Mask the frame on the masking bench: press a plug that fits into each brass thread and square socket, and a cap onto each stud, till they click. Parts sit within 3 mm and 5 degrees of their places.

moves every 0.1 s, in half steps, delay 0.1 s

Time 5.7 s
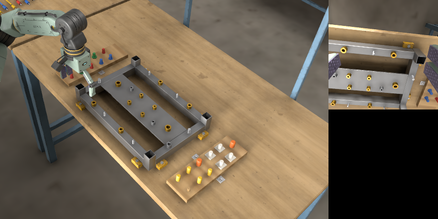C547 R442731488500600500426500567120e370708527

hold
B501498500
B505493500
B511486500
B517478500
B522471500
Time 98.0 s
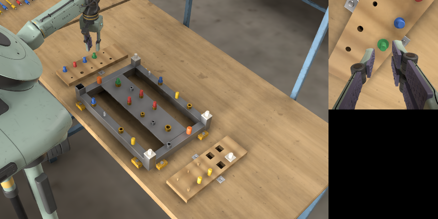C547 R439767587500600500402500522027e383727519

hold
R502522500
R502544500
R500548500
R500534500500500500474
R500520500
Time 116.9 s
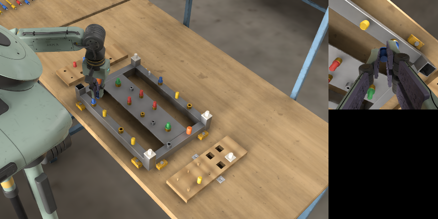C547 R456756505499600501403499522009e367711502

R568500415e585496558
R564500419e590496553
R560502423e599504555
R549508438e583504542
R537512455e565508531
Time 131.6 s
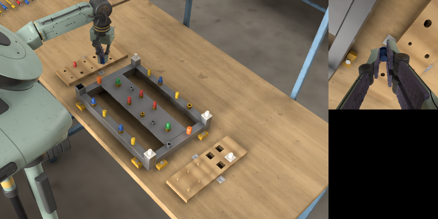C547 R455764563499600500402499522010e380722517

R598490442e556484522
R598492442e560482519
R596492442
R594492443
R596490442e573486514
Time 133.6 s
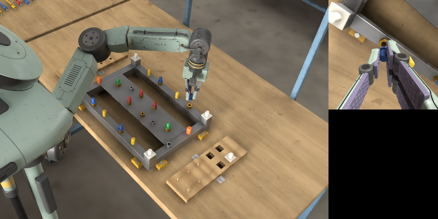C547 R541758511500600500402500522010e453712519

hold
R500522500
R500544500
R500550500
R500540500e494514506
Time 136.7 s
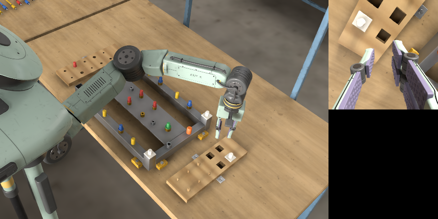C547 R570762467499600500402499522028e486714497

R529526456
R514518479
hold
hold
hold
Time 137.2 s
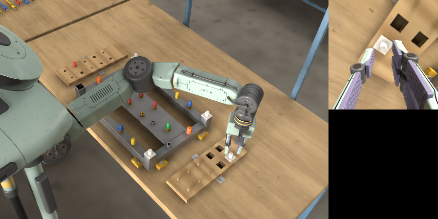C547 R576767457499600500402499522028e493717490

R500500500
R500504500
R500522500
R500542502
R500546502
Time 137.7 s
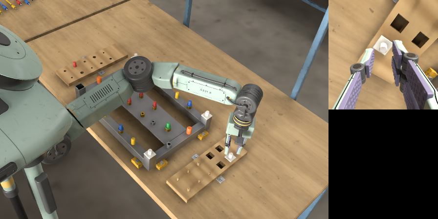C547 R576769457500600500402500522028e493718490

R500534500500500500473
R500518500
R500508500
hold
hold
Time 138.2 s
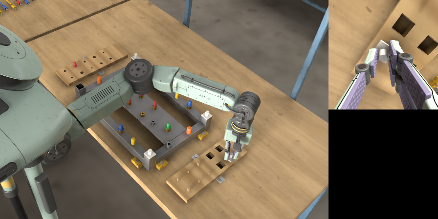C547 R576776457500600500402500522013e493722492

R500476500e497480492
R498450502
R487428507
R469424514
R442434527
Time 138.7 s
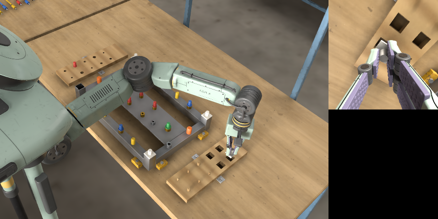C547 R575768458500600500402500522012e492717491

R419450538
R405472547e424494574
R401486548
R399494548
R396494550
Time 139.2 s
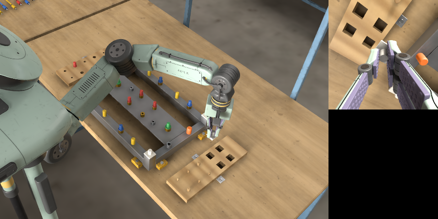C547 R556756467501600500402501522011e475712506

R396496550e402494552
R399496548e399492544
R399496548
R399496548
R398498550
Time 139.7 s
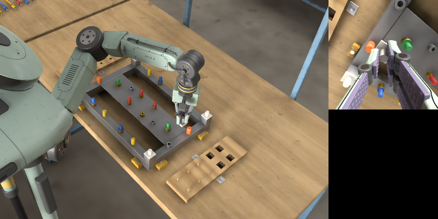C547 R529755480501600500402501522011e449711519

R397496548e394512524
R397496548e391514517
R399496548e386504505
R400498550e385506497
R400496550e389516495
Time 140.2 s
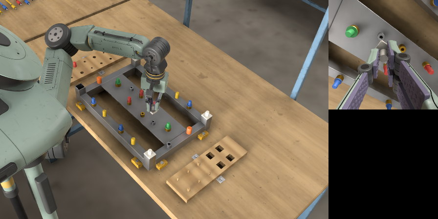C547 R503754492501600500402501522011e421714525

R396496550e391532492
R397496548e390520478
R398496550e382498459
R399494548e388490449
R399494548e391492440
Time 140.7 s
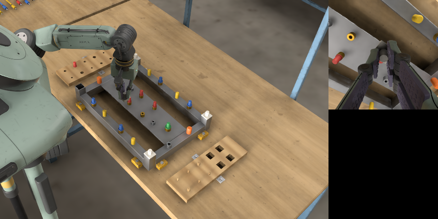C547 R477753505501600500402501522011e391718520

R399496548e399500438
R399496548e408496431
R399496548e416498430
R403496548e426494428
R411498543e441494432
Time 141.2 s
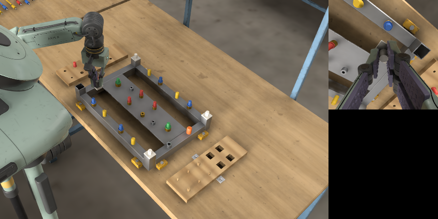C547 R450751518500600500402500522011e365717503

R429504536e454504449
R450510524e470514472
R473510514
hold
hold
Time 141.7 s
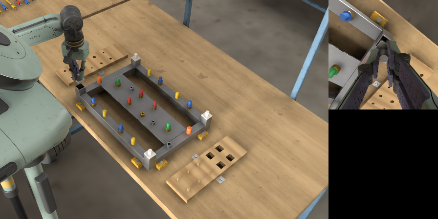C547 R434753525500600500402500522011e354719492

hold
R500524500e495486482
R500548502e490488479
R500552500e489502487
R500540500e492514499
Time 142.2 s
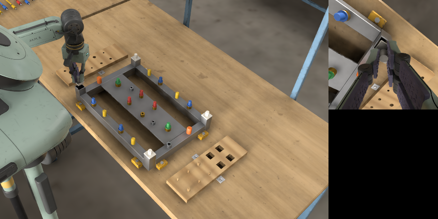C547 R434758526499600500402499522011e354717490

R500532500e494514500
R500530500
R500524500
hold
hold
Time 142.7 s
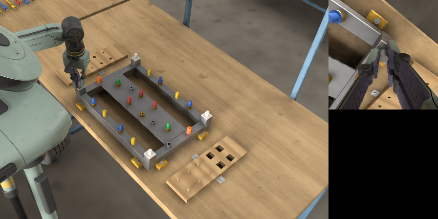C547 R434763526500600501402500522011e353719490

R500512500
R500502500498500500512
R500500500
hold
hold
R500494500500500500503
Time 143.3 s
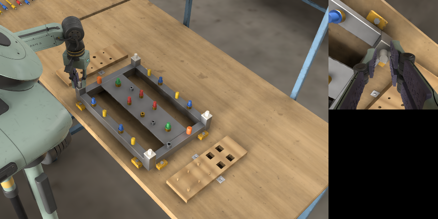C547 R434763526500600500402500522024e353720490

R500474500
R498454506
R491458535e510482503
R479478566e511494511
R473504588e512510523
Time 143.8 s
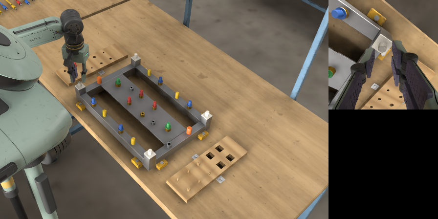C547 R433756528500600500402500522027e354717490

R472518600e514520531
R470528603e517522533
R470530605e519520533
R472530600
R473530592
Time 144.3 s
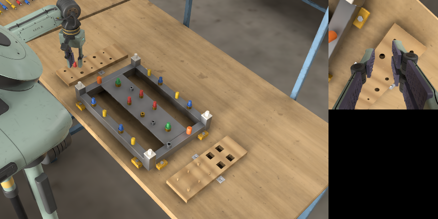C547 R426760553500600498402501522027e358721498

R478530574
R484528551
R492518527
R497508510
hold
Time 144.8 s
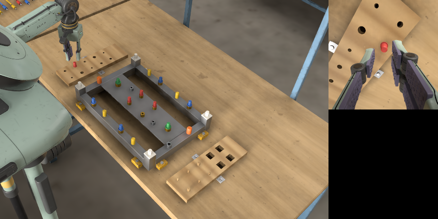C547 R421767570500600499402501522027e362726504

hold
R500522500e496502496
R502542500
R500546500
R500536500500500500474
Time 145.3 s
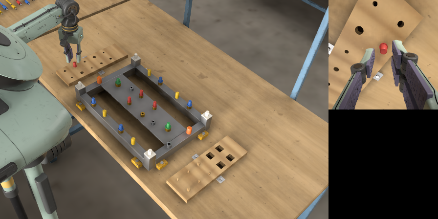C547 R421771570500600500402500522027e362727504

R500522500
hold
hold
hold
hold
